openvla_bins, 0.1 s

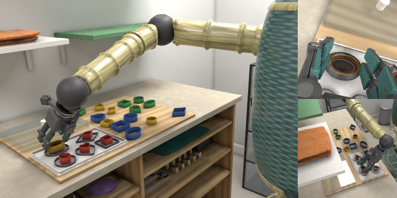R -305 124 957, -43 61 66, 68 -26 68, 59. Camera 469, -4 -95 -31

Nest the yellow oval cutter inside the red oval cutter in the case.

128 130 128 128 128 128 126
